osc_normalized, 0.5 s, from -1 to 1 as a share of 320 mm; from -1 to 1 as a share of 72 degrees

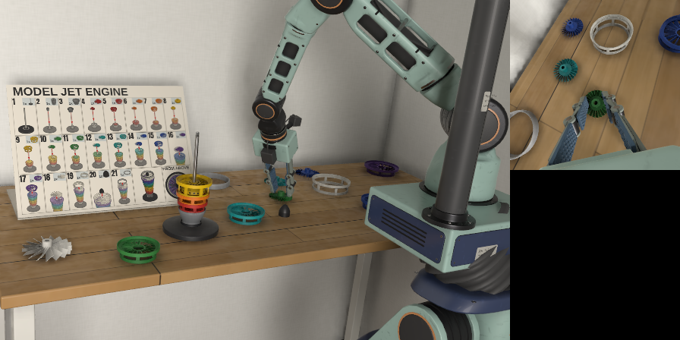R 513 103 794, 30 -40 -86, -81 -59 0, 34. Base. Camera -768 911 1300, 83 -47 -30, -46 -88 10

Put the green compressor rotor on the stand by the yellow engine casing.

[-0.001, 0.001, -0.001, 0.000, 0.000, 0.000, 1.00, 0.000, 0.000, 0.000]
